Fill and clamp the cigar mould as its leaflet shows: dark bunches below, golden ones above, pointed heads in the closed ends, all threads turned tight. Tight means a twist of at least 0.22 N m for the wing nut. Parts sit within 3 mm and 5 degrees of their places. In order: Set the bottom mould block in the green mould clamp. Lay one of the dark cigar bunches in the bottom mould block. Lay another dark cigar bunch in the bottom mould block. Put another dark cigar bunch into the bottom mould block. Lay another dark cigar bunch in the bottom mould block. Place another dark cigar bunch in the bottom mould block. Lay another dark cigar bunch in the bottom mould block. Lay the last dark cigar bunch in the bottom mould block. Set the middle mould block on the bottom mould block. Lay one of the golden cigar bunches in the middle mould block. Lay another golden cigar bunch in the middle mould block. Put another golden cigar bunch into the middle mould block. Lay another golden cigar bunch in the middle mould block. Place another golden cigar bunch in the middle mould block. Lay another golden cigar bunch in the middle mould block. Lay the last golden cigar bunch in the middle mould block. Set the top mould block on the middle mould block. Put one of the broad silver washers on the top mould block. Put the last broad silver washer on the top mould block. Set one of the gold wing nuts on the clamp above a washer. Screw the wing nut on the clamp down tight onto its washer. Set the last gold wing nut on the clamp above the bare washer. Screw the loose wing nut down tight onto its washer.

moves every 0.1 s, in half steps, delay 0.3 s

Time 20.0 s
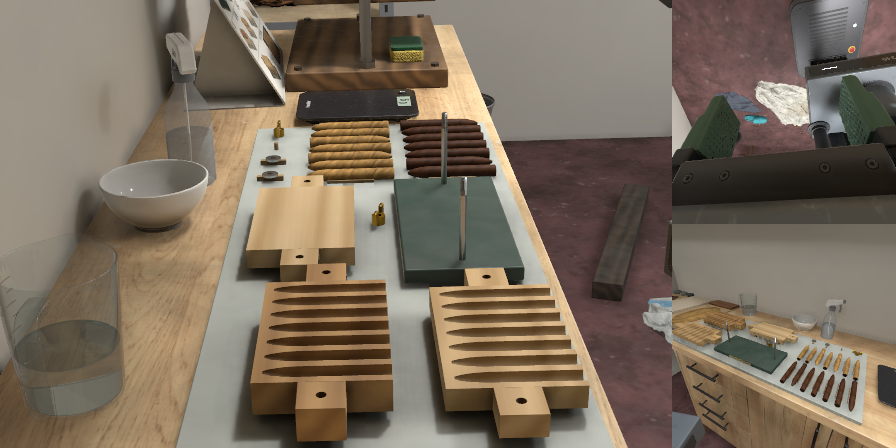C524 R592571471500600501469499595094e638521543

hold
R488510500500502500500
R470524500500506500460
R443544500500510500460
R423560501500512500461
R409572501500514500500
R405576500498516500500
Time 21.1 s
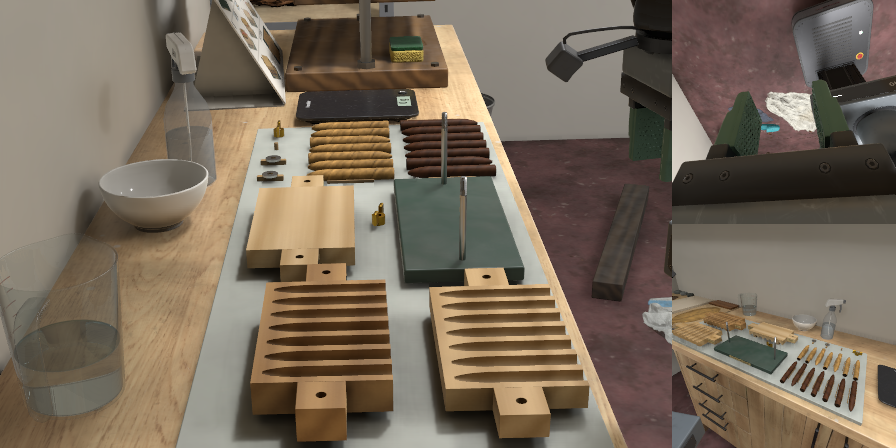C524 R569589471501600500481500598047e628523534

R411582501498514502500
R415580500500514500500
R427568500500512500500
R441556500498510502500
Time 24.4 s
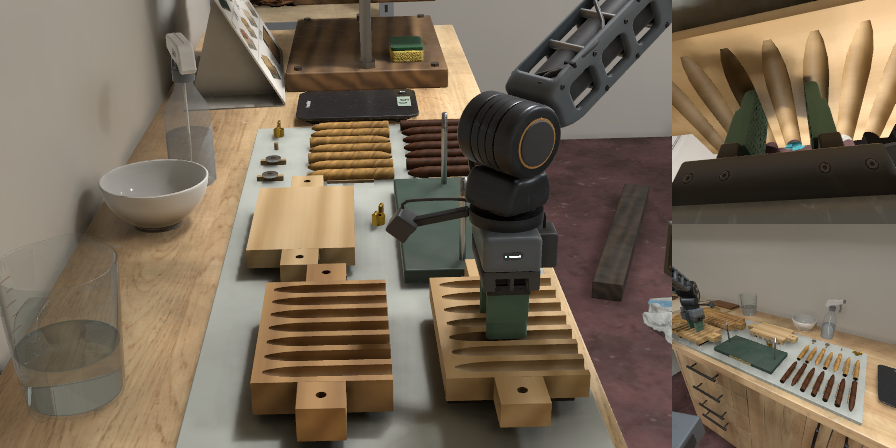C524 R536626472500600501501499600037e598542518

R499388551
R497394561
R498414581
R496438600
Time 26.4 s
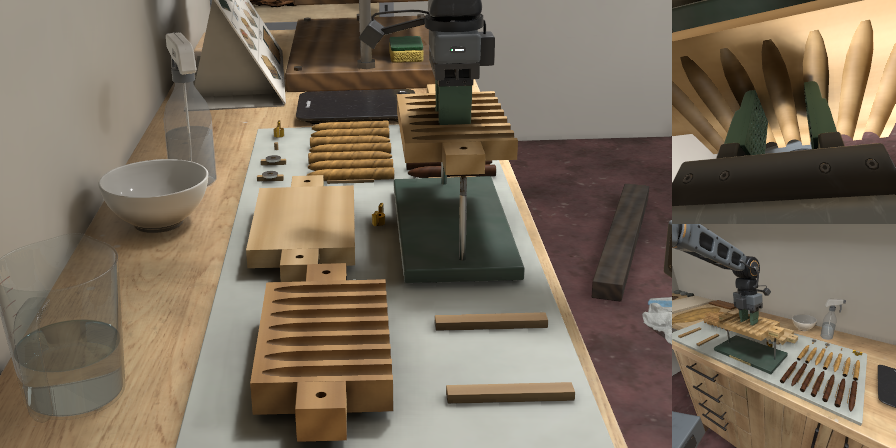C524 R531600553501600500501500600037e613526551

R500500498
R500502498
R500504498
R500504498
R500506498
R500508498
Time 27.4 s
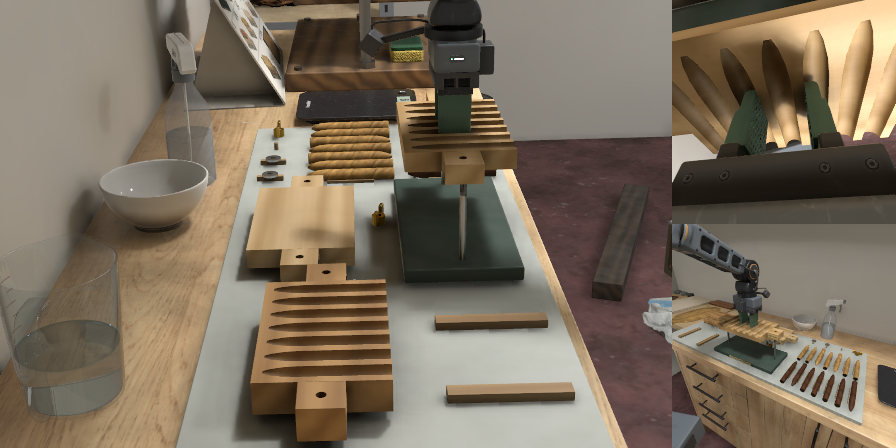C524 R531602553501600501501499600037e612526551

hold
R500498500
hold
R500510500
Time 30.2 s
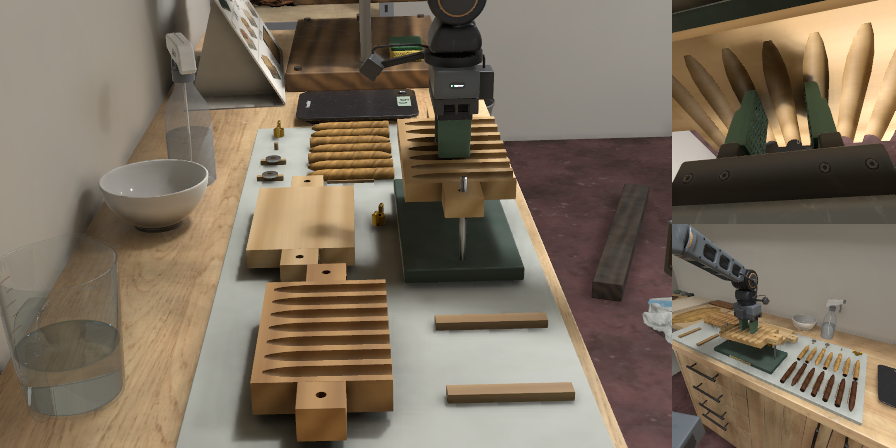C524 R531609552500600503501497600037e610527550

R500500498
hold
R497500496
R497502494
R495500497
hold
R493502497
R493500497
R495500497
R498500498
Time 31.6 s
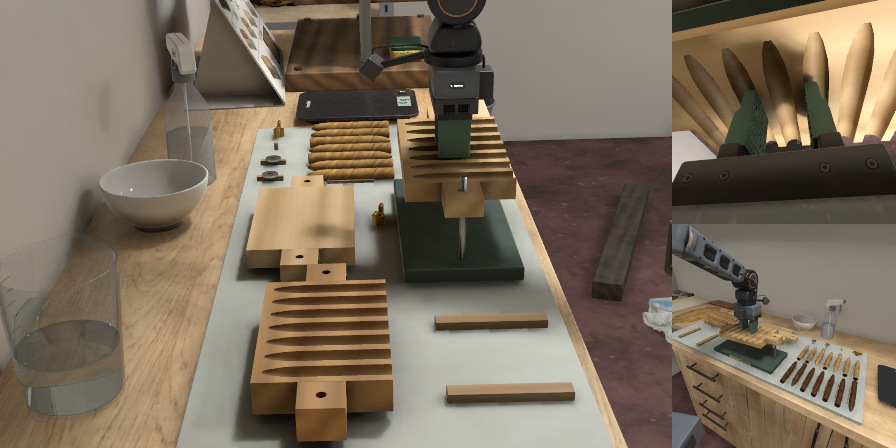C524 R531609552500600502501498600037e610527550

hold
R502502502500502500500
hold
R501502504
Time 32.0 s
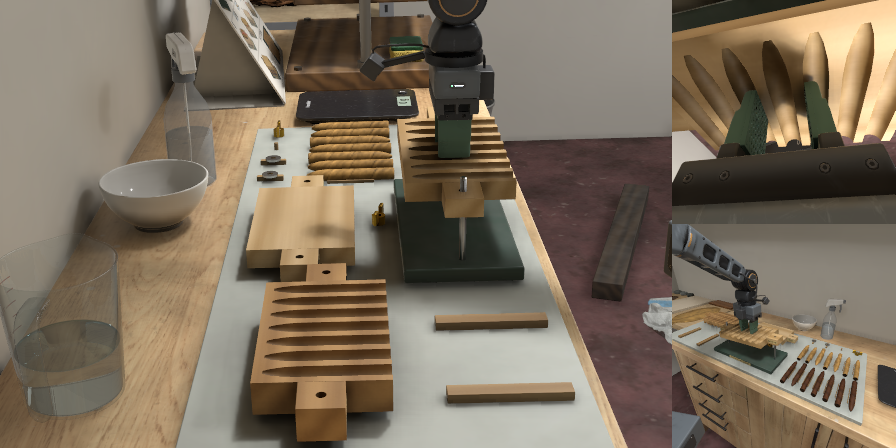C524 R531609552500600502501498600037e611527550

R503502504
R505500505
R505502507
R507502507
R507502505500500500500
R504502501498500500500
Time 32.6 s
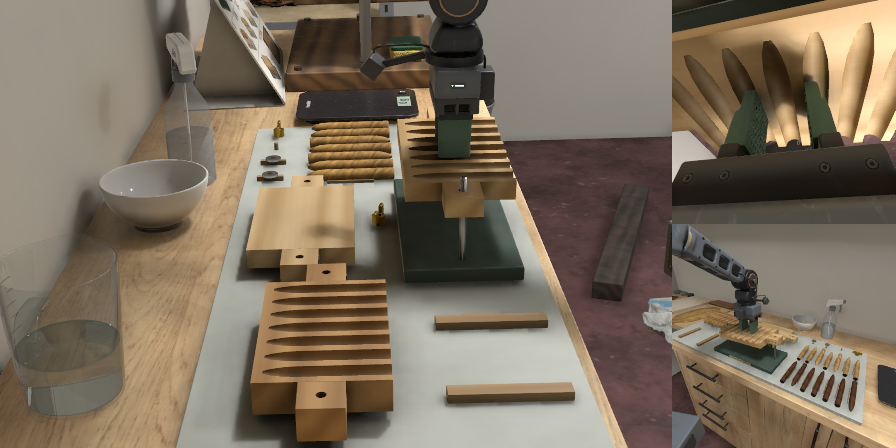C524 R531609552499600502501498600037e611527550

R502502500498498500500
R502500500
R500498498498498500500
R498494498
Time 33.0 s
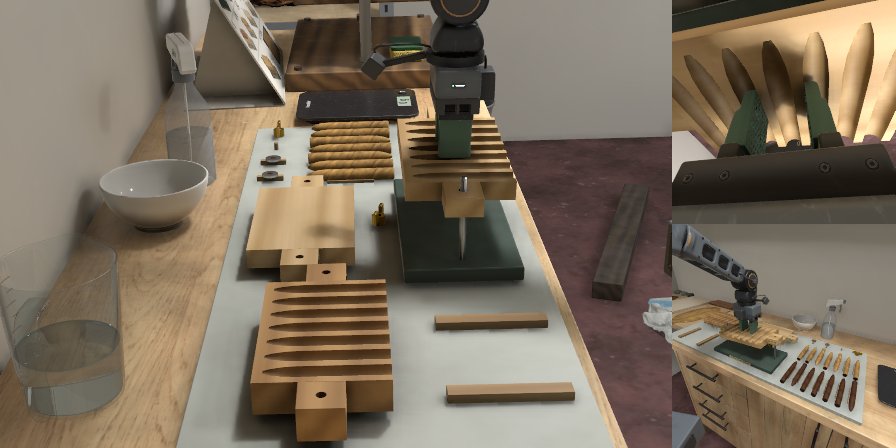C524 R531609552499600502501498600037e611527550

R497494496498502500500
R497496496498504500500
R497500496498506502500
R497502496498504502500
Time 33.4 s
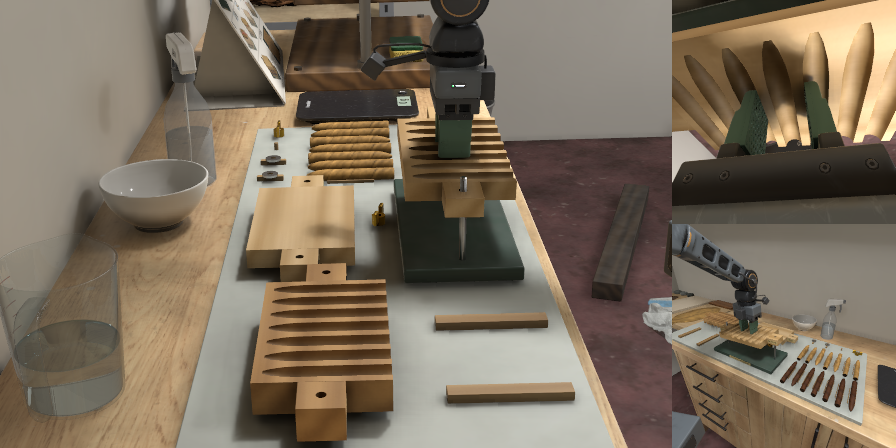C524 R531609552499600502501498600037e611527550

R497504496498498502500
R498504498498492500500
R500502498498486500500
R499502496498484500500
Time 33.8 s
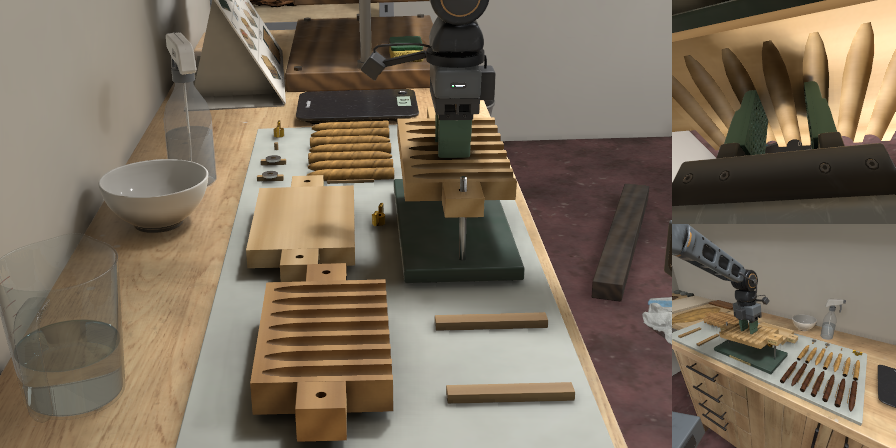C524 R531609552499600502501498600037e611527550

hold
R499500494
R501500492
R501502490
R501502492500494500500
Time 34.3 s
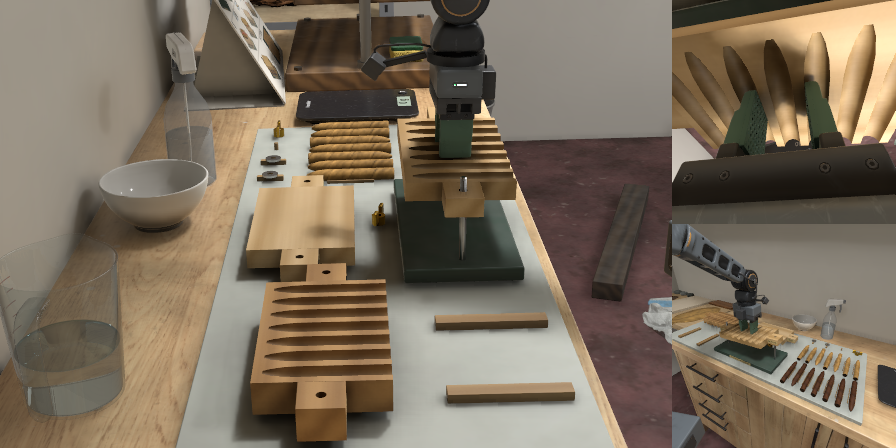C524 R531609552498600501498499600038e611527550

R501500496500500502500
R501500496500504502500
R502500498498506502500
R502498498498508500500
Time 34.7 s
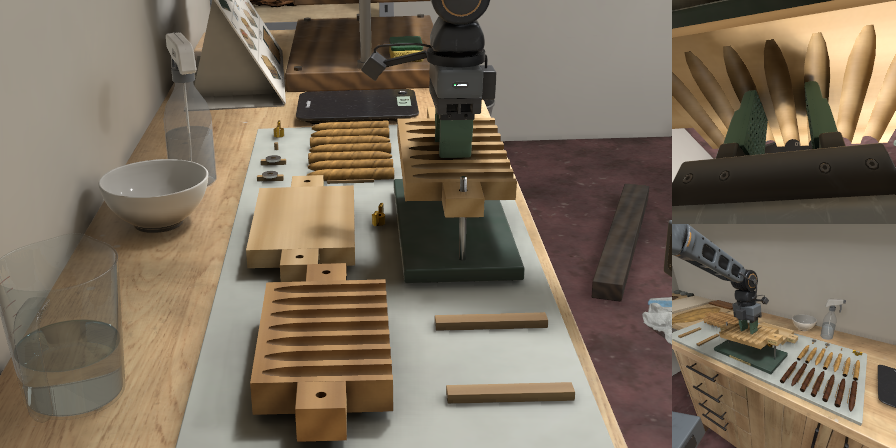C524 R531609552498600502498498600038e611527550

R500496502498512500500
R500494502498508500500
R499496504498500500500
R499498504498496500500
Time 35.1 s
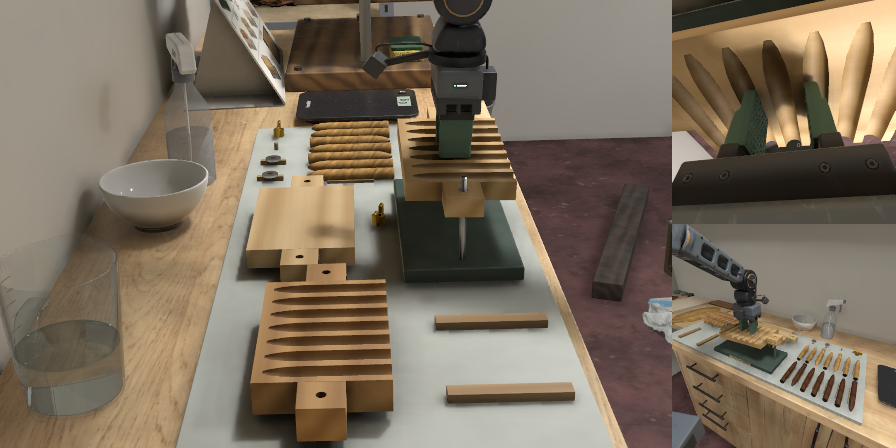C524 R531609552497600502501498600037e612526550

R499500504
R499502504
R498504502500500502500
R496502501500502500500
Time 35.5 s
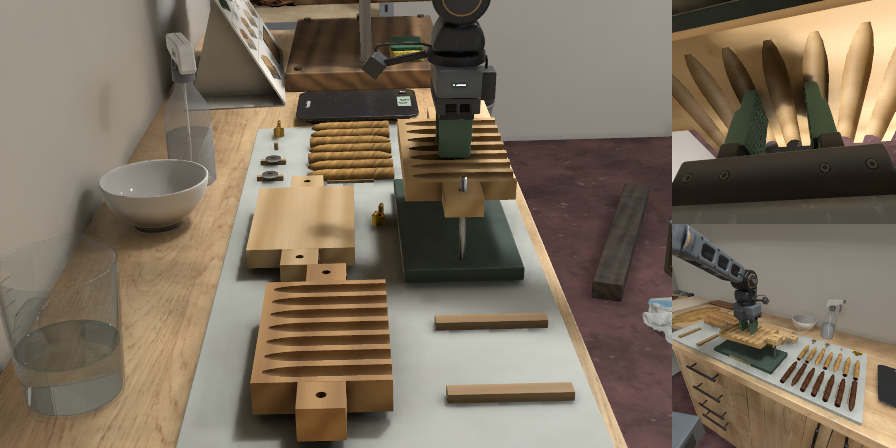C524 R531609552498600502501498600037e611527550

R496500499500504500500
R495498497
R497496496500500502500
R497496496500498502500
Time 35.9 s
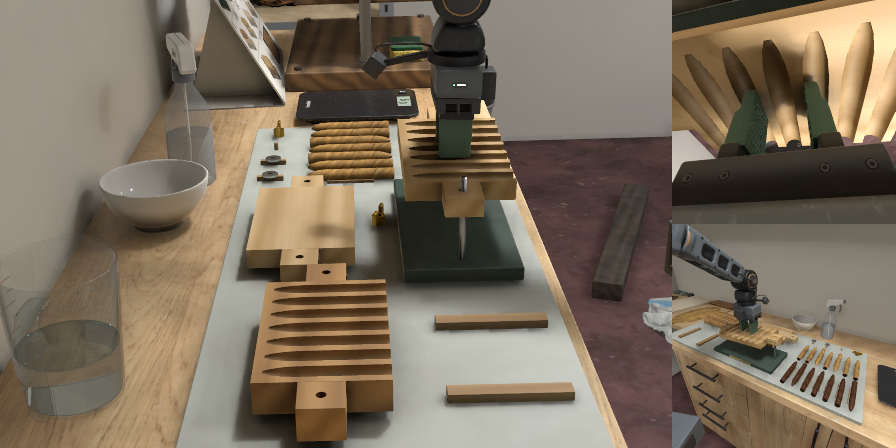C524 R531609552498600502501498600037e611527550

R499498496500496502500
R499500496
R499502496
R499504496500500500500
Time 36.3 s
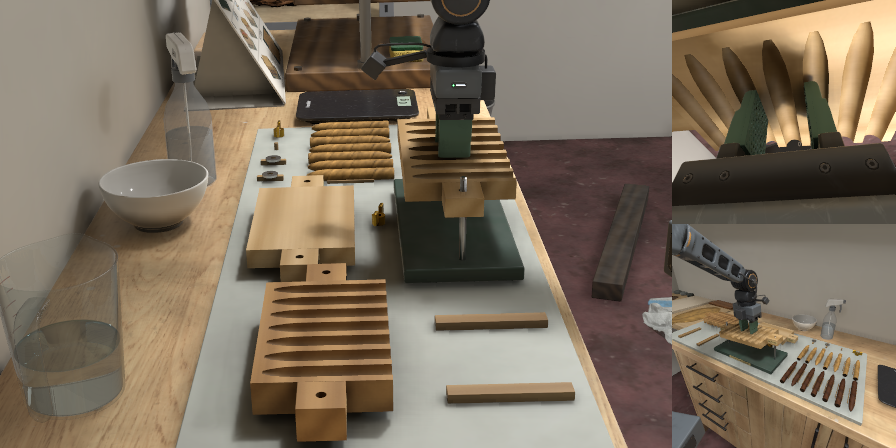C524 R531609552498600502501498600037e611527550

R499502496500502500500
R497502496
R495502497
hold
R496500499
R498496500500498502500
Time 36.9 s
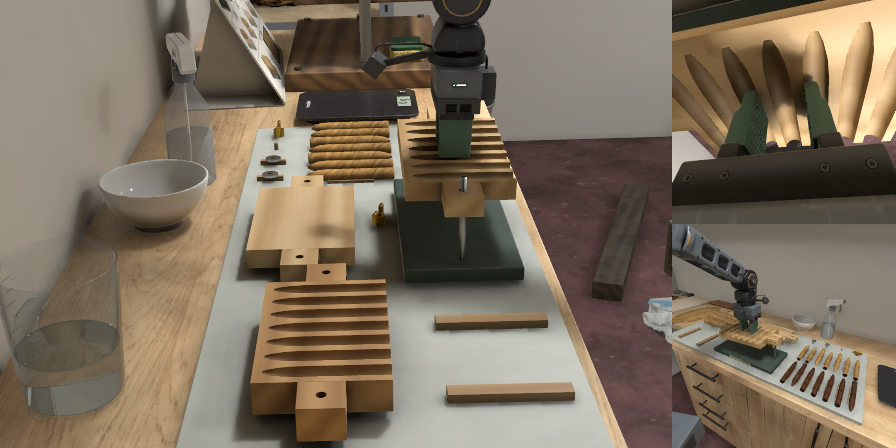C524 R531609552498600502501498600037e611527550

R499494504500496502500
R501494504
R501496504500498502500
R501500504500502500500
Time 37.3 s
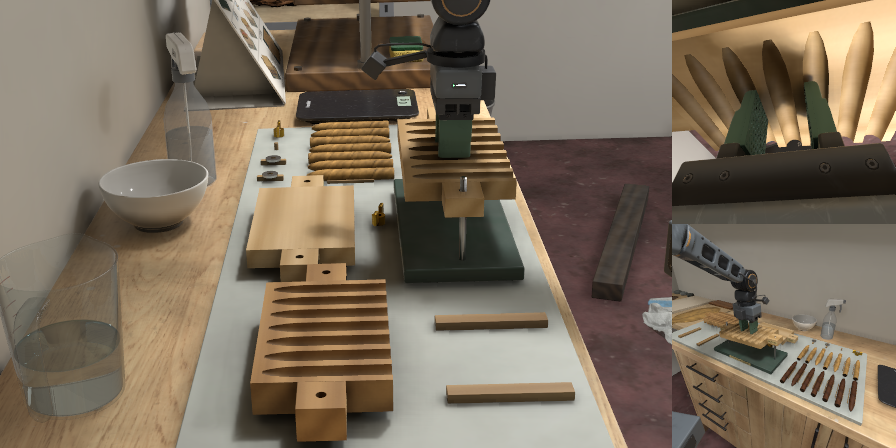C524 R531609552498600502501498600037e611527550

R501502504500506500500
R501504504500508500500
R500504502500506500500
R500504502500498500500
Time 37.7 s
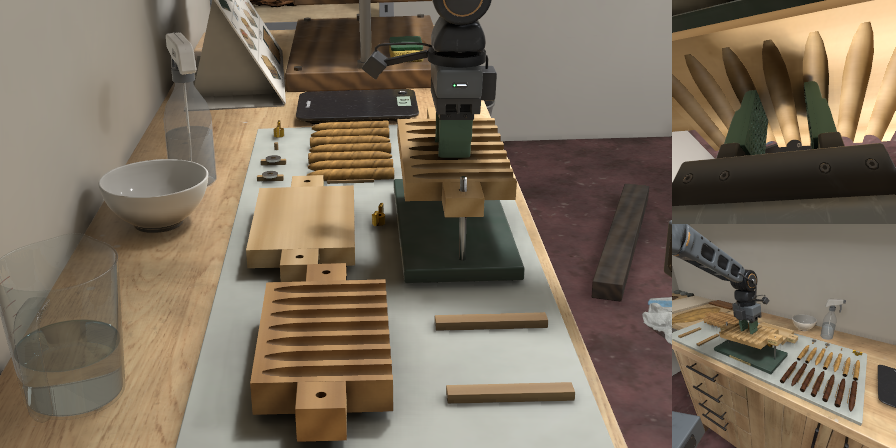C524 R531609552498600502501498600037e612527550

R500502500500496500500
hold
hold
R501500504
hold
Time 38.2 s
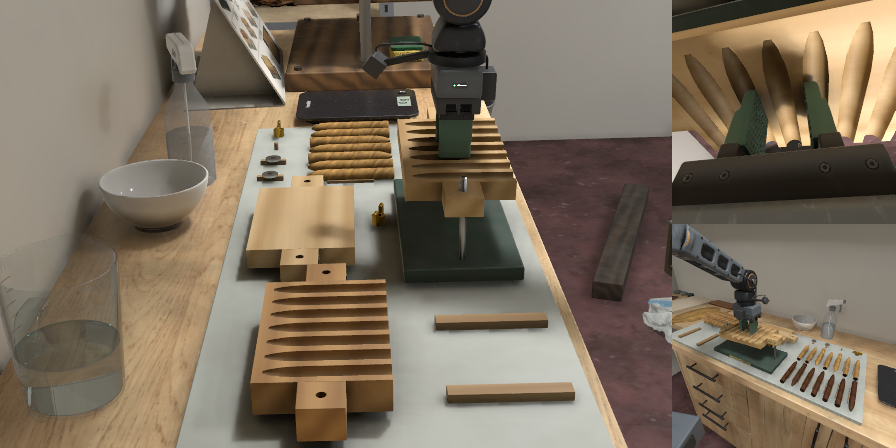C524 R531609552497600502501498600037e612527550

R499502506
R501500508
hold
R503500510500498500500
R503498508500502500500
R503494504500506500500
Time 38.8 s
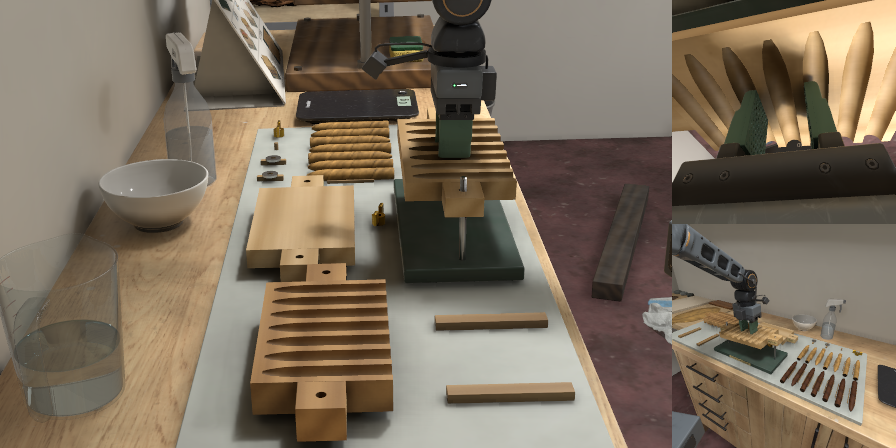C524 R531609552497600502501498600037e612527550

R502494502500510500500
R500496498500508500500
R500498498500500500500
R500500498500496500500
R500502500
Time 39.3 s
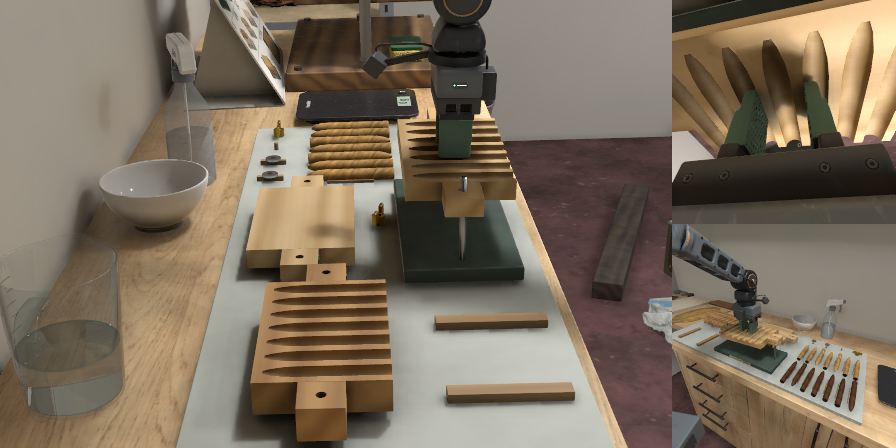C524 R531609552497600502502498600037e612526550

R500504498500496500500
R500502498500498500500
R500502498500502500500
R500502498500506500500
R500502498500508500500
hold
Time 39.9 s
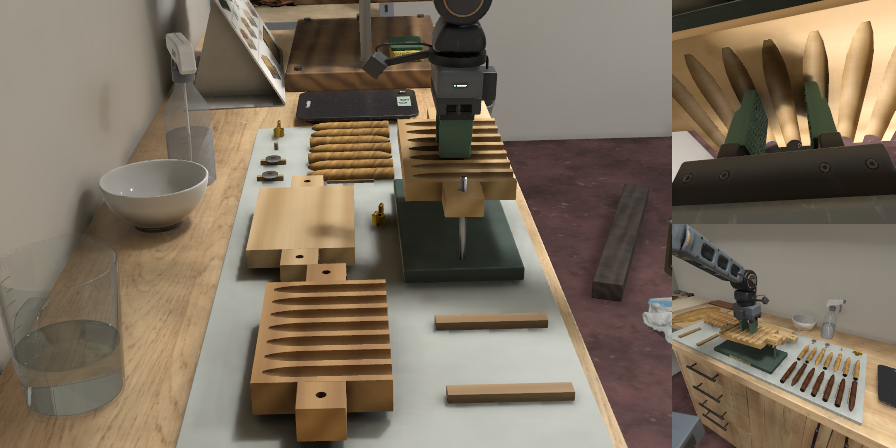C524 R531610552497600502501498600037e612526550

R502500498498506500500
R504500497
hold
R506502499
R510502499
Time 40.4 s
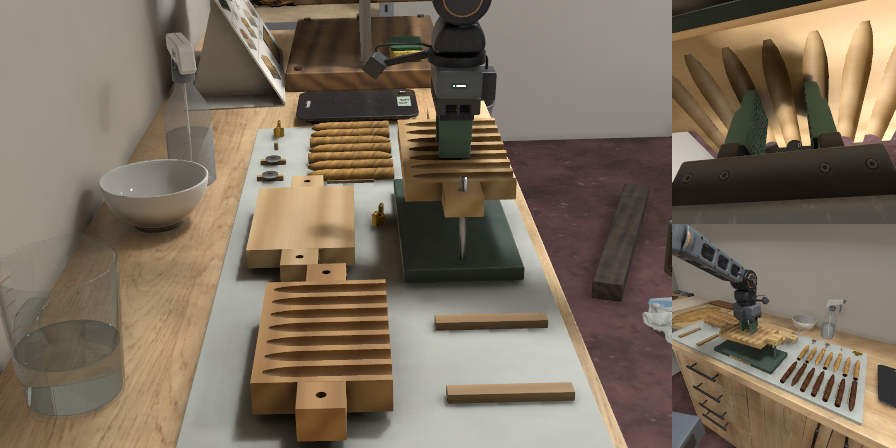C524 R531610552498600503502498600037e612527550

R512502496
R512500496498504498500
R508498497497498496500
R504494497497496496500
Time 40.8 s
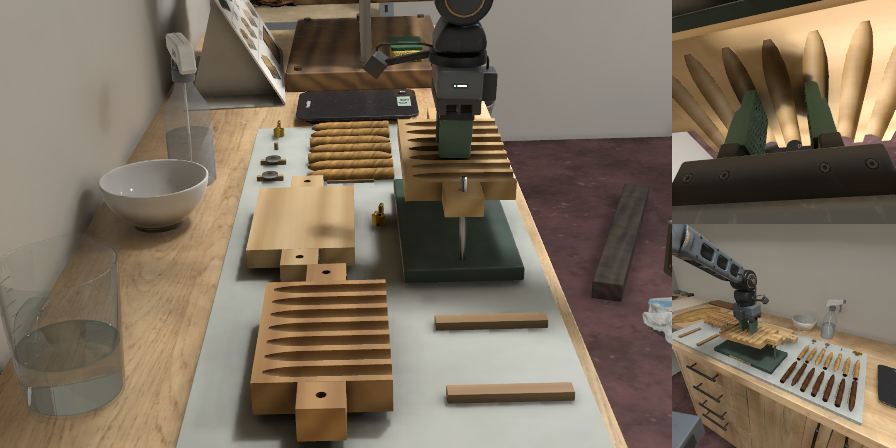C524 R531610552496600502502498600037e612526550

R502494500
R500496500500498498500
R498498500500500498500
R498502500500504500500
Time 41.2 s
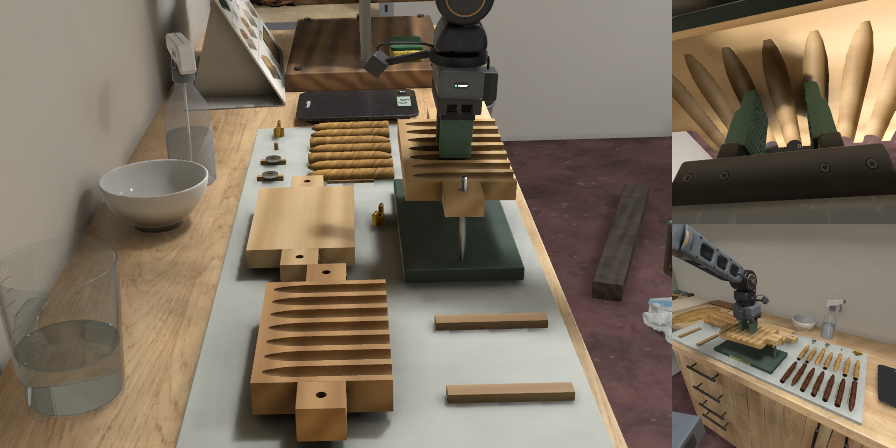C524 R531610552496600502501498600037e612526550

R500504500500508500500
hold
R500504500500504500500
R500502500498496502500
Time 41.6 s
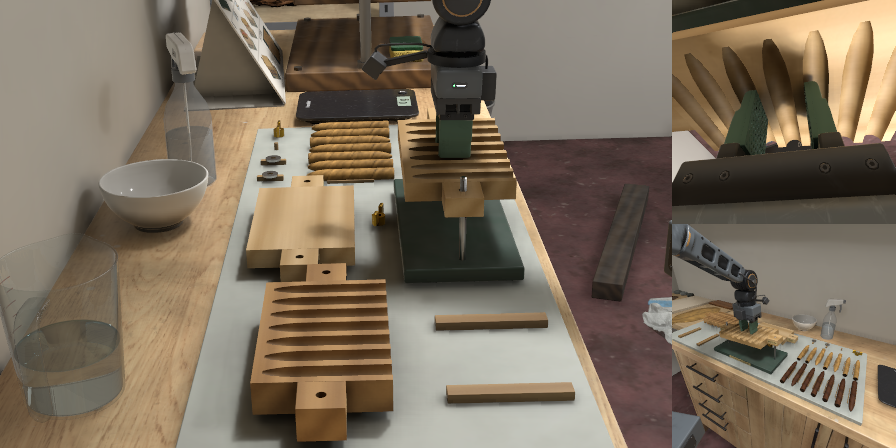C524 R531610552498600502501498600037e611527550

hold
R500502500500496500500
hold
R502500498
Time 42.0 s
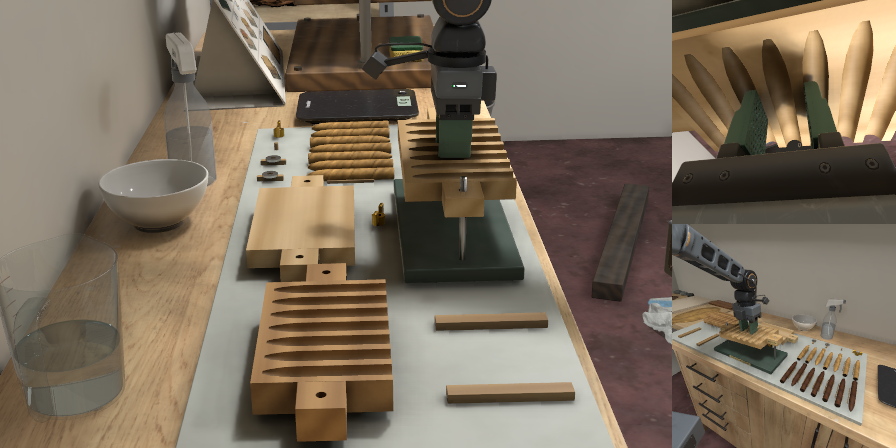C524 R531610552497600502501498600037e612527550

hold
R501500496
R501500494
R503502492
R503500490
R502500488500498498500
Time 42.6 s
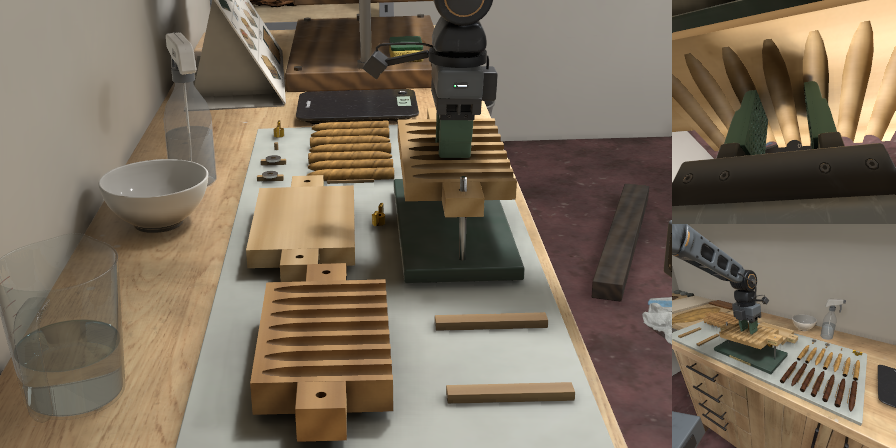C524 R531610552497600502501498600037e612526550

R501500490498502498500
R501500492498506498500
R499500496
R500500500
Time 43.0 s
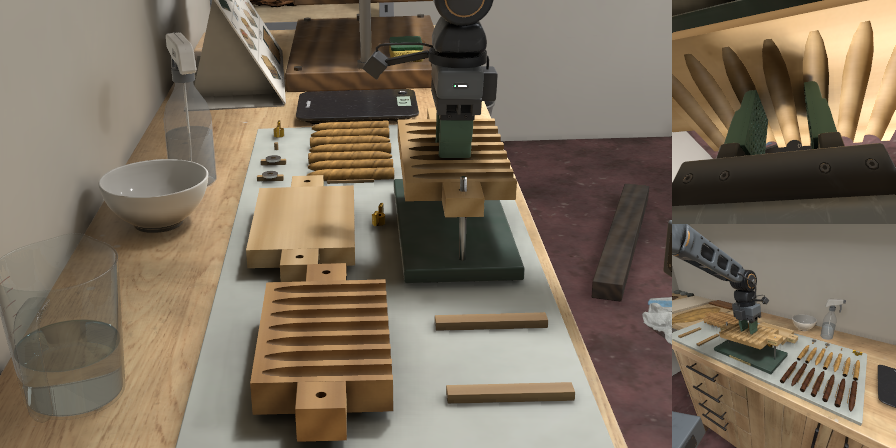C524 R531610552497600502501498600037e612526550

R498500502498498500500
R499500504498496500500
R499500506
R499502506498498500500
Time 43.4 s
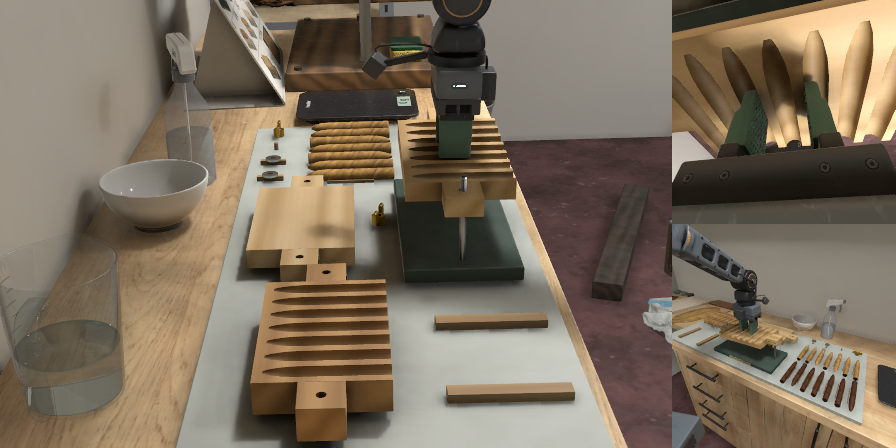C524 R531610552498600502501498600037e611527550

R499500506498502500500
R499500506500506500500
R501494504502508502500
R500490500
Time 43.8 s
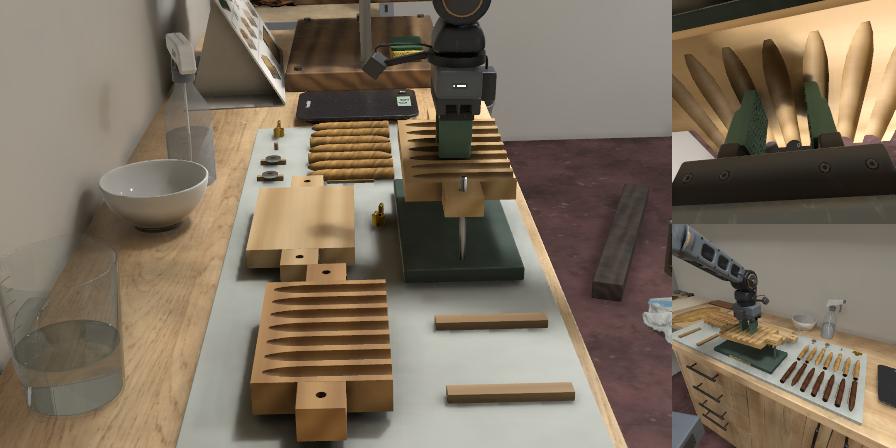C524 R531610552498600502501498600037e611527550

R498488502500502502500
R499492504500494500500
R499498504
R500504502
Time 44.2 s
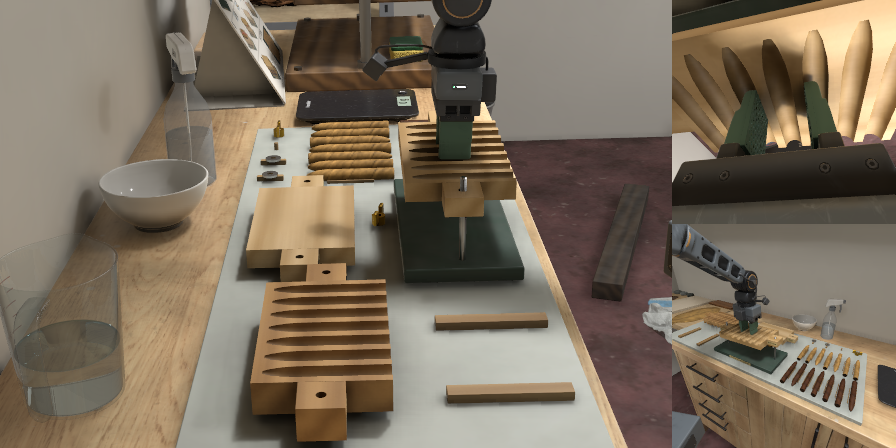C524 R532610552498600502502498600037e612527550

R498504502502498502500
R498502502502502502500
R500500500502504500500
R500500500500504500500
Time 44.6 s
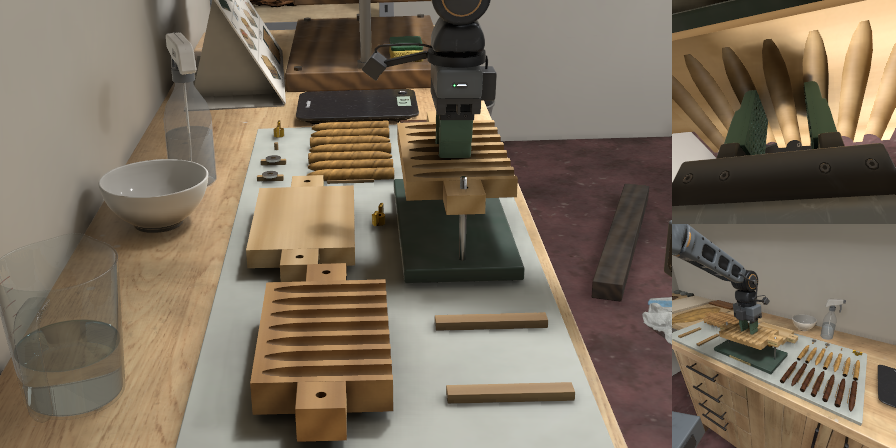C524 R531610552498600501501499600037e611527551

R500500500498502502500
R500502498496502503500
hold
R500502498498500500500
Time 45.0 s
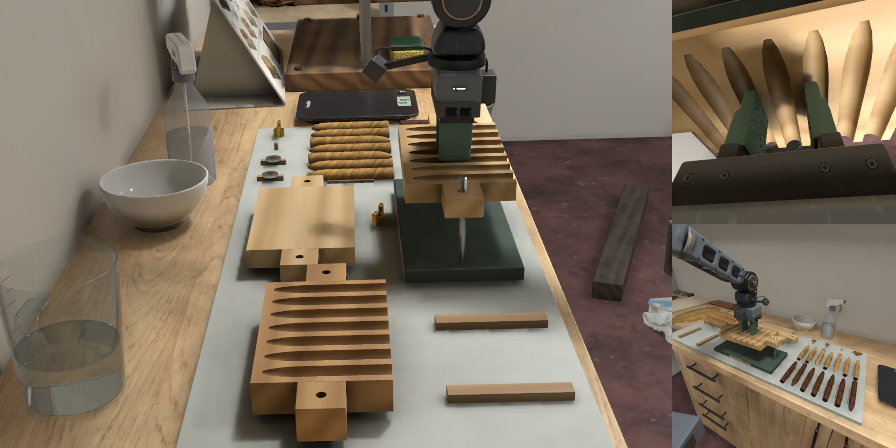C524 R532611552498600501502499600037e611527550

R498502500498498502500
R500502500498498502500
R500502500498498502500
hold
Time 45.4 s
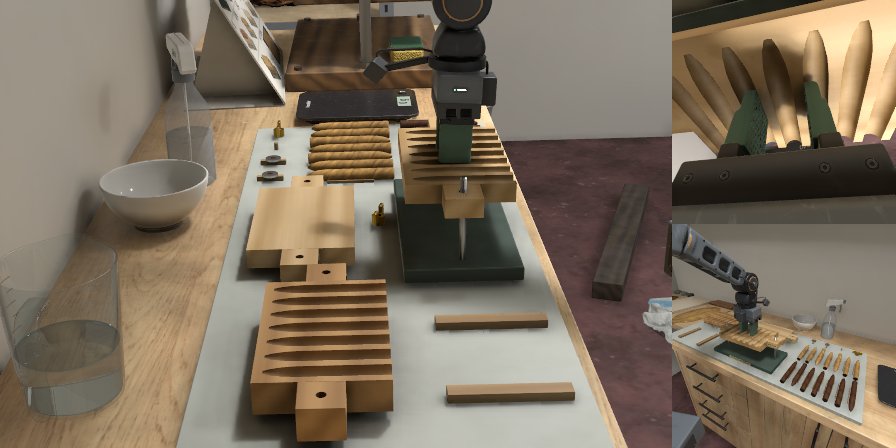C524 R531612552497600499502501600037e611527551

R500502498498498500500
hold
R500502498498500502500
R498502500
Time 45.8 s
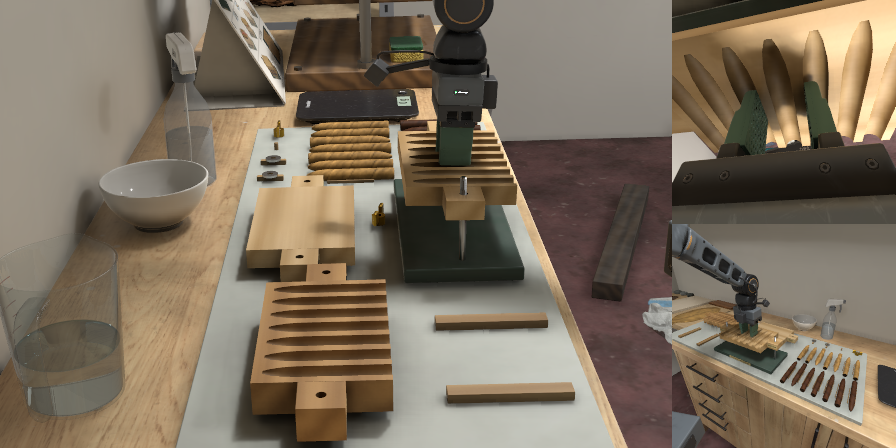C524 R532612552496600498501502600037e611527551

R498502500
R498500498498502500500
R500500498
R500500498498502502500
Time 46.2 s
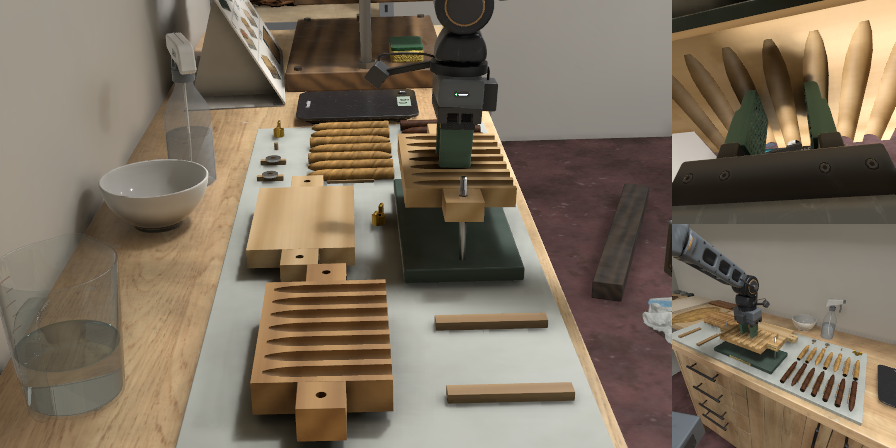C524 R531613552495600497501503600037e611527551

R500502498
R500502498498500502500
R500502500500498500500
R500500500500498500500
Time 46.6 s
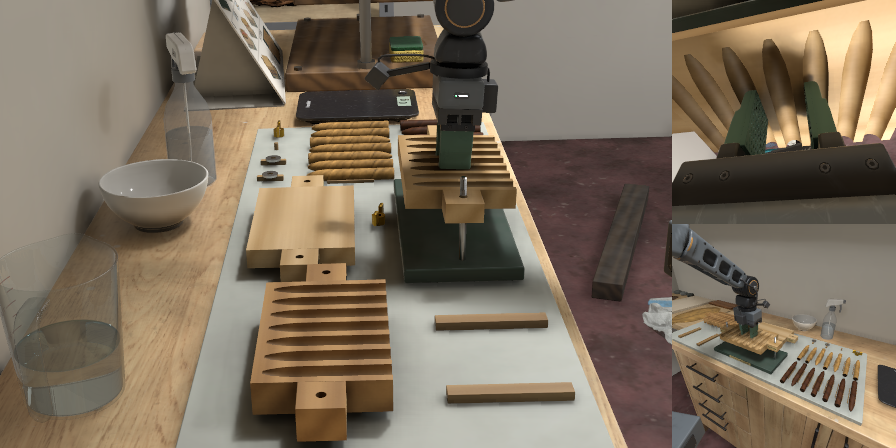C524 R532614552495600497501503600037e611527551

R498500500
R500502500498498502500
R500502500
R500502500500500502500
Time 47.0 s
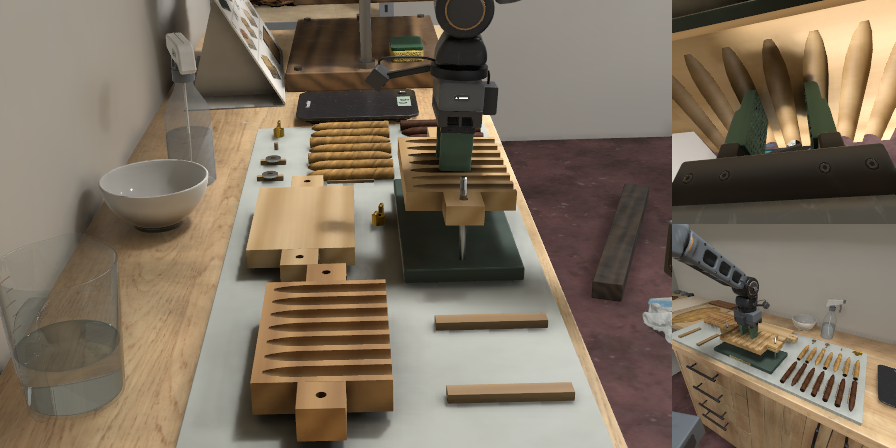C524 R532614552495600497501503600037e611527551

hold
R500502498
R500500498498502500500
R500502498
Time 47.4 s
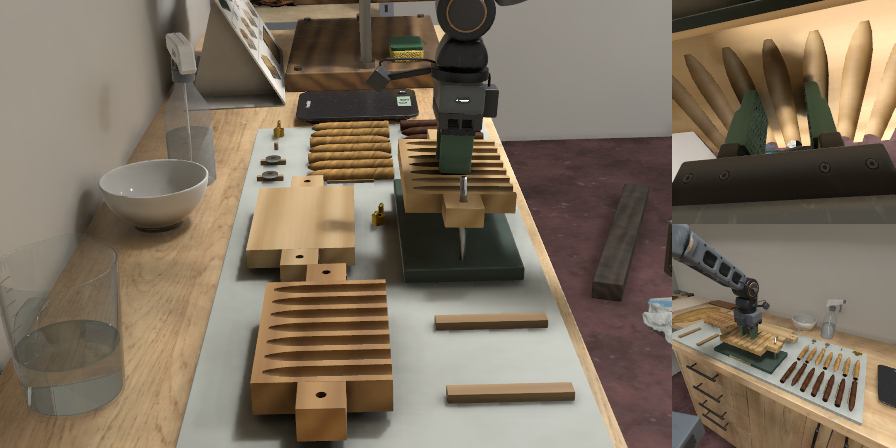C524 R532615552494600497501503600037e611527551

R500502500498502502500
hold
R498500500498500502500
R498500500500498502500
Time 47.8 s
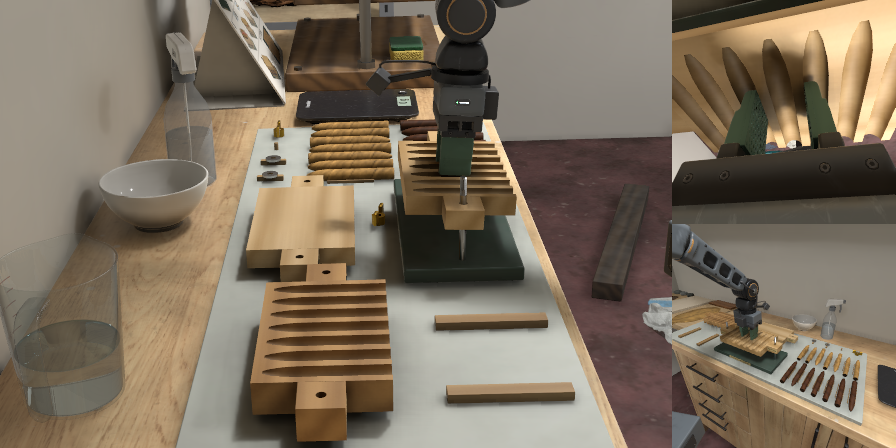C524 R532616552494600497501503600037e611527551

R498502500
R500502500500498502500
R500502500
R500500498498498500500
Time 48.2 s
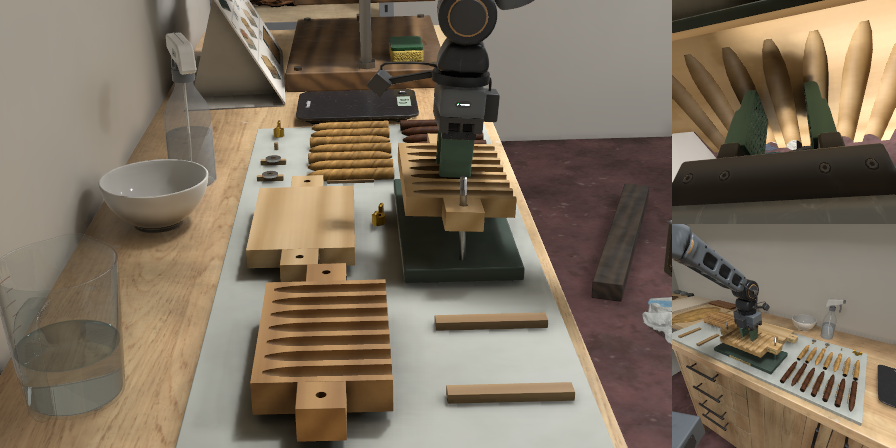C524 R532617552493600497501504600037e611527551

R500500498498500500500
R500502498
R500502498498502502500
R500502500
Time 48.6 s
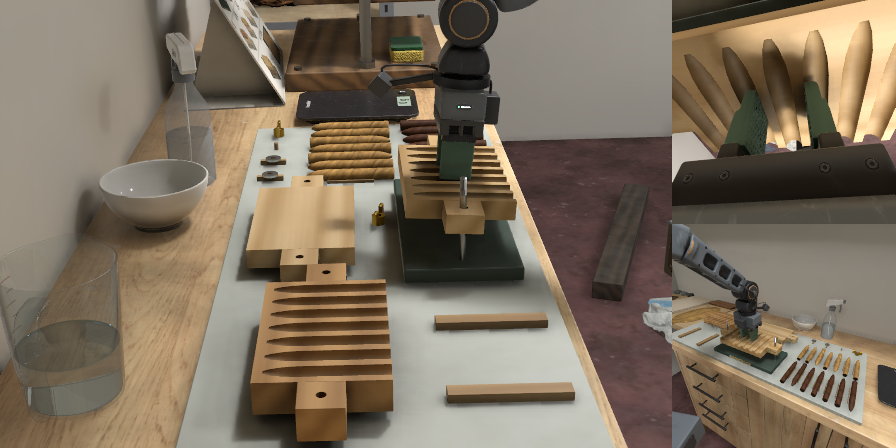C524 R532617552493600496501504600037e611527551

hold
R498502500
R498500500500500502500
R498500500
